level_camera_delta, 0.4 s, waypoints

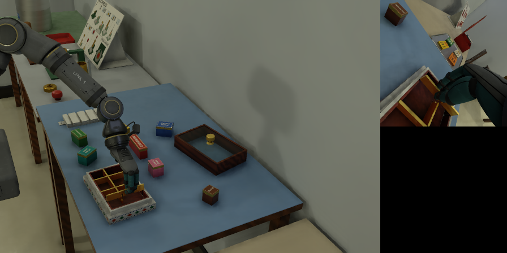R -141 714 894, -6 99 -10, 53 -5 -85, 0, tips 13 34 105, 20 46 105, 5 45 106. Base. Camera 771, 2 50 87, 100 -3 0

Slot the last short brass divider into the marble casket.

R500508500500499500500t501512495i499495499m500494497 B500500500
